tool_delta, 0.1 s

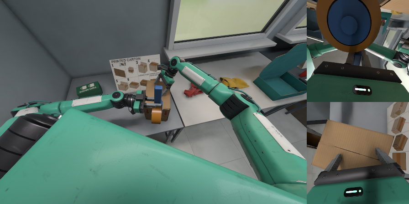R 39 551 483, -50 85 -19, -37 0 93, 110. L 29 433 284, 100 1 -8, 8 -1 100, 22. Base. Camera 1565, 0 83 55, 100 0 0

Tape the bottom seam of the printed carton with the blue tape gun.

R496499506499500500499 L478504500499499504479 B500500500
